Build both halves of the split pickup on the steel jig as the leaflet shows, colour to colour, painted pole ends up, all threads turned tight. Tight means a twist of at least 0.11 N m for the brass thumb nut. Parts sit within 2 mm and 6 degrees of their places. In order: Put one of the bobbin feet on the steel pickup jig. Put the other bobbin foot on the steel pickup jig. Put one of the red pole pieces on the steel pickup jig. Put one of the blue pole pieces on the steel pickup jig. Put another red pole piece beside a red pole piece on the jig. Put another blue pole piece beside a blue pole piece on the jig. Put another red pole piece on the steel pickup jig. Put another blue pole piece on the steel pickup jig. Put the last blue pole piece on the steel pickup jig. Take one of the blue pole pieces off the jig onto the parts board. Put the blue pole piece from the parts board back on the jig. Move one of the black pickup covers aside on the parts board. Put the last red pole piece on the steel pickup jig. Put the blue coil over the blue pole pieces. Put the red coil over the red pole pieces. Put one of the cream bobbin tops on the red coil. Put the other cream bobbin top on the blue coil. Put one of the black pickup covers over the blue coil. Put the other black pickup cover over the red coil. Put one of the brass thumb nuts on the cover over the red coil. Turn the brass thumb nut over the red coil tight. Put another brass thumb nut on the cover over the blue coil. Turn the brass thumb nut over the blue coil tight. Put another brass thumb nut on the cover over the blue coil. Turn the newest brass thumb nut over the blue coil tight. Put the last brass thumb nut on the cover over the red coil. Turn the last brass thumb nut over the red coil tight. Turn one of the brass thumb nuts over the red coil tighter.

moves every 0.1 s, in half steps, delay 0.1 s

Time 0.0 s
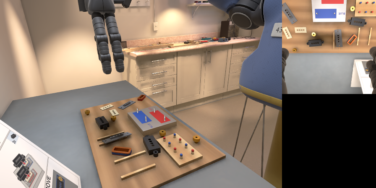C522 R476524372500600500536500407152t500408677i515590678m485590678e502408475

R502498498
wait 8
R504496500t500501500i500499500m500499500
R504498502t500509500i500491500m500491500
R504500506t500512500i500488500m500488500
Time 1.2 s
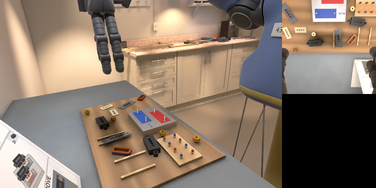C522 R476524372501600500536500407152t500408677i515590678m485590678e502408475

R504502508t500511499i500489499m500489499
R504502510500498502500t500508499i500490499m500490499
R503504512t500506500i500489500m500489500
R505504512500498500500t500506500i500488500m500488500
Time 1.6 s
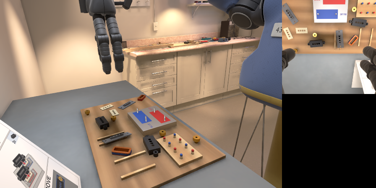C522 R476524373500600500537500407130t500422676i515575678m485575678e502409477

R505504514500498500500t500506500i500488500m500488500
R505506516500496500500t500507500i500488500m500488500
R505506518500494500500t500508500i500488500m500488500
R503508520500494500500t500509500i500488500m500488500
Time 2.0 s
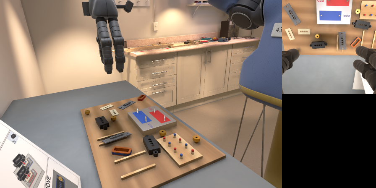C522 R476526377500600500539500408107t500430677i515560678m485560678e502410480

R503508522500494500500t500509500i500488497m500488497
R505510524502494500500t500509500i500488492m500488492
R507510524502494500500t500509500i500487486m500487486e503506520
R507512526500492500500t500510500i500488486m500488486e505506524
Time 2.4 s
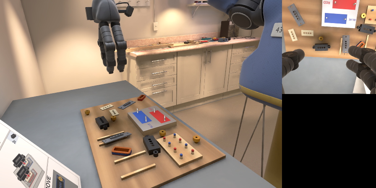C522 R477529382500600500543500410081t500441677i515544675m485544675e503412485

R505512528500490500500t500510496i500489490m500489490
R505512528500490500500t500512490i500490496m500490496
R505514528500490502500t500512485i500491499m500491499
R505514528500490502500t500512486i500488499m500488499
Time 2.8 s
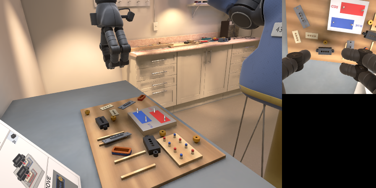C522 R477532389500600500549500413052t500455672i515529660m485529660e504414490

R505514528500490500500t500510492i500495500m500495500
R505514528502490500500t500507497i500495500m500495500
R507516526502490500500t500506499i500496500m500496500
R507516526500490500500t500505500
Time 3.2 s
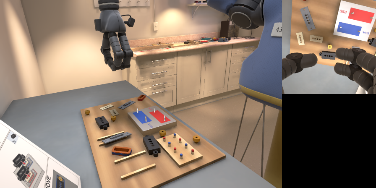C522 R478536395500600500556500417029t500469659i515520660m485520660e505417496

R505516528500490500500t500508500e505514526
R505516528500490500500
R505516526500490500500t500506500
R505518526502490500500t500505500
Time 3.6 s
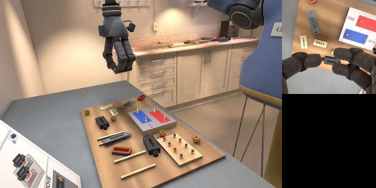C522 R478540402500600500562500422017t500477659i515517660m485517660e506419502

R505520524502490500500t500500499i500499500m500499500
R505520524500490500500t500503498i500497499m500497499
R505518524500490502500t500501500i500499500m500499500
R505518524500490502500t500504499i500498499m500498499
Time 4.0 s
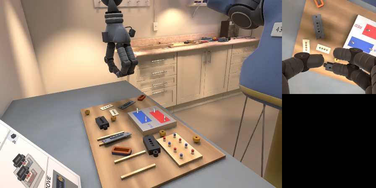C522 R479545408500600500569500427012t500481658i515515660m485515660e506424508

R505520522500490500500t500501501i500502501m500502501e505516520
R505522522500490500500e503518520
R505522520500492500500e495538526
R505524520502492500500e489552532
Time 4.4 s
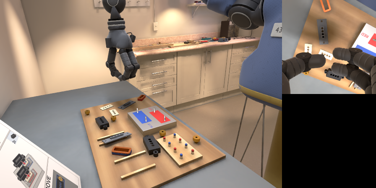C522 R480550413500600500574500432011t500482658i515516660m485516660e507426512

R503524520502492500500e493544526
R503522516500492500500
R505520512500494502500
R505520512500496502500
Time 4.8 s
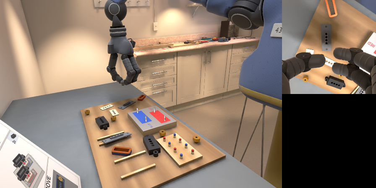C522 R480556417500600500578500437012t500482659i515517660m485517660e506434517

R504520510500496500500
R502520510500496500500
R502518508500496500500
R504516504
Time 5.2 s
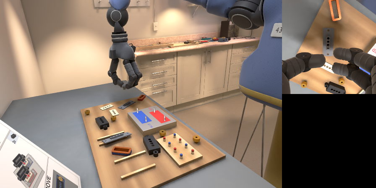C522 R480561420500600500580500440012t500482659i515517660m485517660e506438519

R504514502
R504514502502498500500
R502512502e496504500
R502510500e498506504
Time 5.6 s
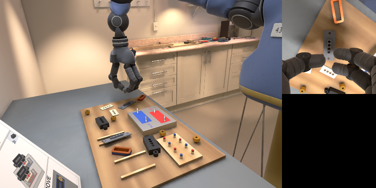C522 R480565421500600500581500441012t500482659i515517660m485517660e505440519

R502508500e498510506
R504508500500500502500e498512504
R502506500e499516512
R502504500e497524512
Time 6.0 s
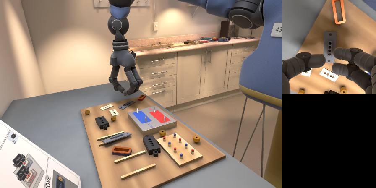C522 R480567421500600500581500441012t500482659i515517660m485517660e504441519

R502504498e495528512
R502506498e494530510
hold
hold
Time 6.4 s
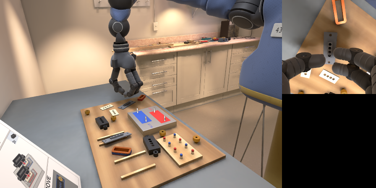C522 R480569422500600500581500441012t500482659i515517660m485517660e503446520

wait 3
R504496498
hold
R504496498
R504496498
hold
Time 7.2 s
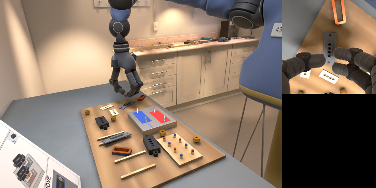C522 R481569421500600500581500441012t500482659i515517660m485517660e503446520

hold
R504502496500498500500
R508506496
R506518496500498500500
R504528498
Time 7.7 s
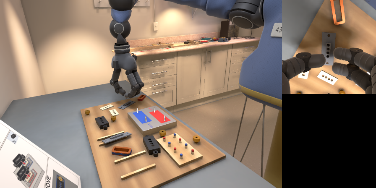C522 R481571421500600500582500442012t500482659i515517660m485517660e502446520

R502532498
R502528498
R502522498e496512502
R504514500
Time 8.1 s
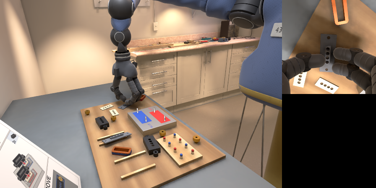C522 R481578421500600500582500442012t500482659i515517660m485517660e500450518

R504508500
R502504498
hold
hold
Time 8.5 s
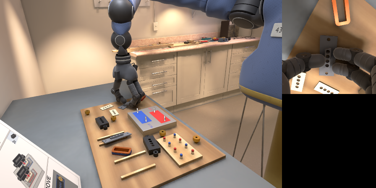C522 R481580421500600500582500442012t500482659i515517660m485517660e499451518

hold
hold
R502500500
hold
R502496498
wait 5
R504498500
hold
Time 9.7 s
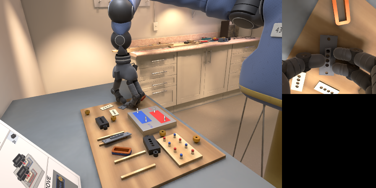C522 R481580421500600500582500442012t500482659i515517660m485517660e499451518

hold
R502498498t500505500i500495500m500495500
hold
Rt500499500i500495500m500495500
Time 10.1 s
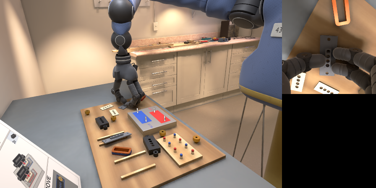C522 R481580421500600500582500442008t500484659i515515660m485515660e499451518

Rt500498500i500498500m500499500
Rt500502499i500499499m500499499
Rt500505498i500499499m500499499
Rt500504498
Ri500498499m500498499
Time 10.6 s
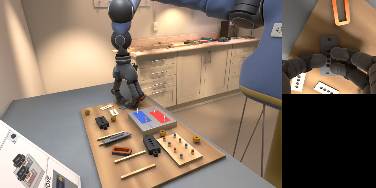C522 R481580421500600500582500442005t500485658i515512660m485513660e499451518

hold
Rt500503499
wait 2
R502492498
R504482498500498500500
R508470492500494500500
R517462483500488500500
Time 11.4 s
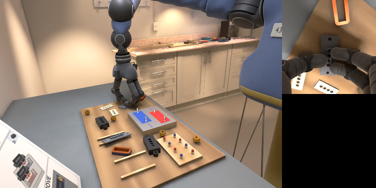C522 R481578421500600500582500443004t500486658i515512660m485512660e500450518

R534456461500472500500t500504498i500497499m500497499
R551458438500454500500i500496498m500496498e486458451
R566466421502440500500t500505497
R574474413502432500500
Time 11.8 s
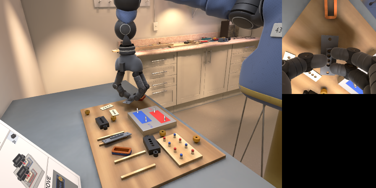C522 R490569411500600500595500467004t500486659i515512660m485512660e497441507

R576484411500430500500e470468413
R574490415500432498500e470472409
R563496427500442498500e474484419
R553500438498452498500e481490433
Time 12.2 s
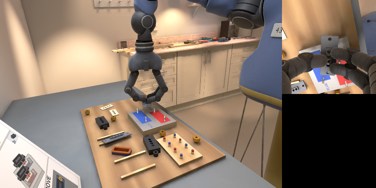C522 R504566394499600501599501513004t500486659i515512660m485512660e492434490

R540504456498464498500
R527506469498478498500
R513506485498490500500
R504506496
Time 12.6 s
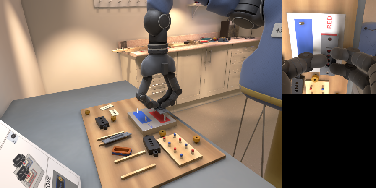C522 R513567384500600500592500540004t500486659i515512660m485512660e488432477

hold
hold
hold
R502498498
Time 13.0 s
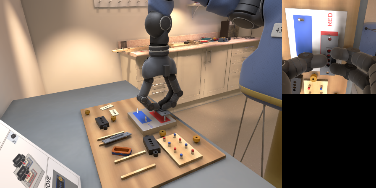C522 R513569384500600500591500541004t500486659i515512660m485512660e487433476

R500500500500498500500
R500502500
R502504500
R502504500
R502504498
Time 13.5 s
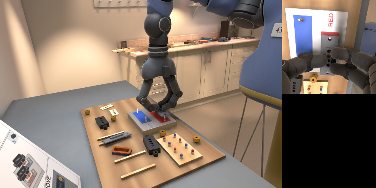C522 R513569384500600500591500542004t500486659i515512660m485512660e487434476

R502502498
R504502498
R504504498
R502508498
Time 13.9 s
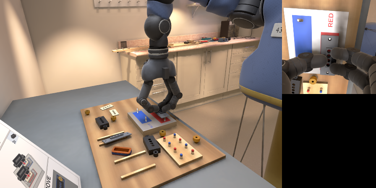C522 R513571384500600500591500542004t500486659i515512660m485512660e487435476

R502510498
R502510498
R504508498
R504506498
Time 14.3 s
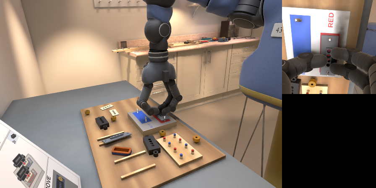C522 R512573384500600500591500542004t500486659i515512660m485512660e486437475

R502504498
R502504498
hold
R502498498
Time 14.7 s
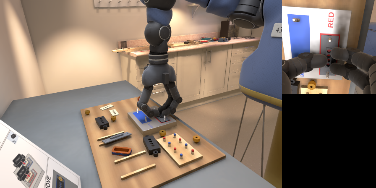C522 R513574384500600500591500542004t500486659i515512660m485512660e485438475

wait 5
Rt500504498i500497499m500497499
Rt500501500i500499500m500499500
Rt500499500i500501500m500501500
Rt500497500i500502500m500502500
Ri500503500m500503500
Ri500503500m500503500
hold
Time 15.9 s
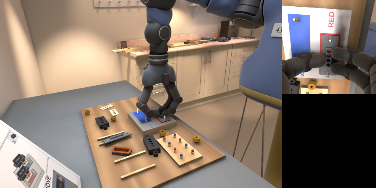C522 R512575384500600500591500542009t500483659i515514660m485514660e485438475

hold
R504496500
R504492500
R502488498
R502484498
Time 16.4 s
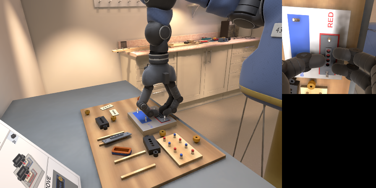C522 R513574384500600500591500542010t500483659i515516660m485516660e485437475

R500480498500502500500t500499500i500501500m500501500
R494478492500512500500
R485476485502524500500
R471480475502538500500
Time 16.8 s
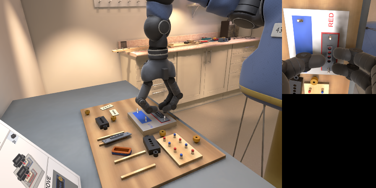C522 R512570383500600499592500538012t500482659i515516660m485516660e486435476

R461484466500552500500e496500490
R452490460500564500500e493504484
R444492457500572500500e491508480
R442496455500574502500e487516475
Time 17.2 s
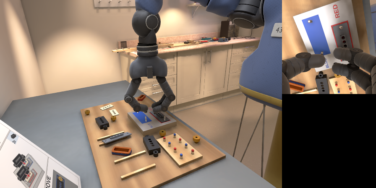C522 R503567376500600500600500501012t500482659i515517660m485517660e486435472

R442498453500574502500e485518473
R444504455498572502500e487518471
R448508458498570502500e485524471
R456512464500560502500e485526473
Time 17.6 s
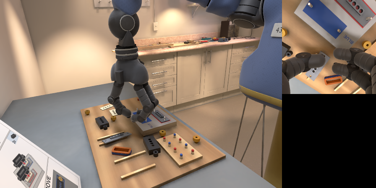C522 R490568367501600500585500447012t500482659i515517660m485517660e483437465

R463514470500550502500e485528477
R475520477500534502500e487526483
R485520485498522502500e490520490
R494516494
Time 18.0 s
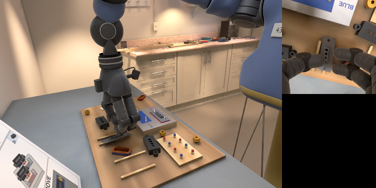C522 R481572360501600501559500419012t500482659i515517660m485517660e480442459

R500508498
hold
hold
hold
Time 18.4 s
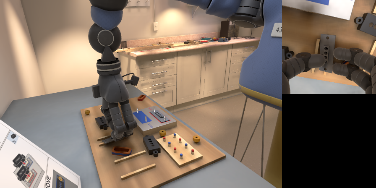C522 R480574359500600500555500416012t500482659i515517660m485517660e479444458

R500488502508500490500
R496478506515502479500
R494480508522502467500
R494488510526502459500e500490418
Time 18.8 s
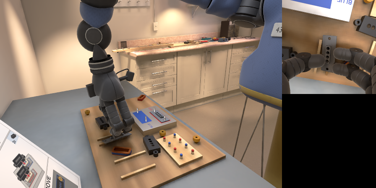C522 R479572360511599507554500416012t500482659i515517660m485517660e479443455

R494496508524502463500e506478408
R496498504517500475500e503490424
R500500502511500486500
R502504502
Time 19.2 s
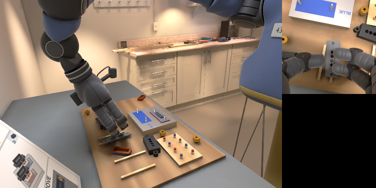C522 R478571363534592521554500416012t500482659i515517660m485517660e480440440

hold
R502500500
hold
hold
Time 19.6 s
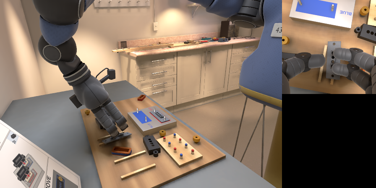C522 R478572363535591522553500415012t500482659i515517660m485517660e479441438

R502500498
R502504498
R502506500
R502504500
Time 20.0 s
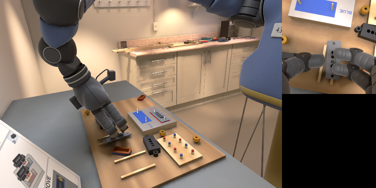C522 R478573363534591522553500415012t500482659i515517660m485517660e479442437

R502504498
R504504498
hold
R502498500
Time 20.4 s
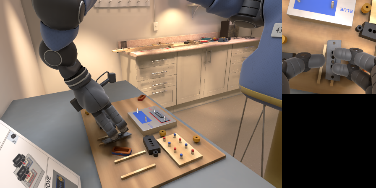C522 R478575363534591522553500415012t500482659i515517660m485517660e479443437

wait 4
R502500498
R502502498
R502502500
R504502500
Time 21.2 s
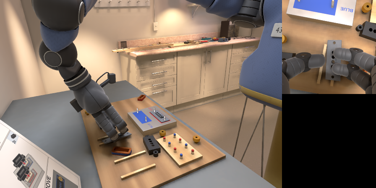C522 R478575363534591522553500415012t500482659i515517660m485517660e479443437

R504502500
hold
hold
R502500498
R502502496m500501502
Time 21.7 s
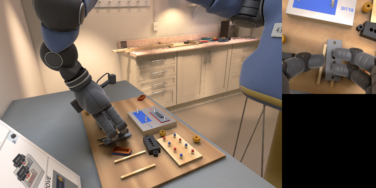C522 R478575363534591522553500415012t500482659i515517660m485516659e479444437

R500502494
R500500494
R500500492
R500500490m500503503
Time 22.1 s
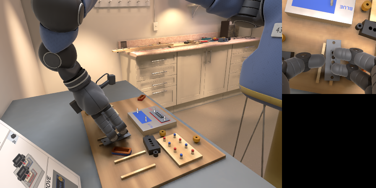C522 R478576362534591522553500415011t500482659i515517660m485515659e479444437

R500502492m500504503
R502502494
R502500496
hold
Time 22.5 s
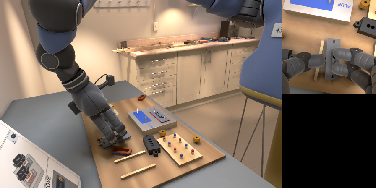C522 R477576360534591522553500415012t500482659i515517660m485516660e478444435

hold
hold
R504492498
R504486498498500502500
R506486496493500512500m500501500
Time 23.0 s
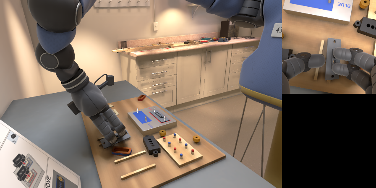C522 R477575360534591522553500415013t500482659i515517660m485518661e479444435

R508490494487500523500m500499499
R508494490478498533500
R511498488474498539500m500498499e507490574
R511502488476500535500m500499499
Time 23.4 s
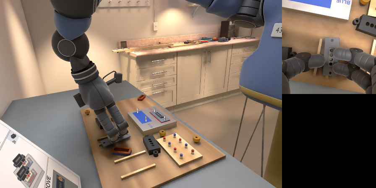C522 R478574359519597513554500416013t500482659i515517660m485518661e479441445

R508504490483500525500
R502502494491500514500
R502500496
hold
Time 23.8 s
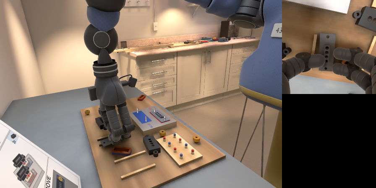C522 R478575357500600501554500416012t500482659i515517660m485517660e480440454

hold
R504490504
R504486506
R504492504
